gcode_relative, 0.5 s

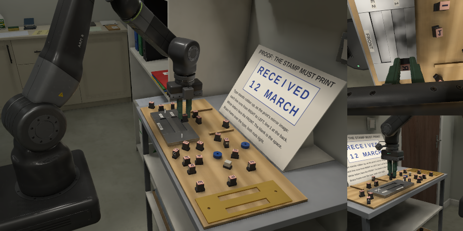R 518 101 78, 0 0 -100, 99 -11 0, 17. Base. Camera 108 -727 554, 36 81 -46, 91 -41 0

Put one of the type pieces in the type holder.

G91 G1 X-6.3 Y-1.9 Z-4.9 A0.2 B1.1 C0.3 S12.9
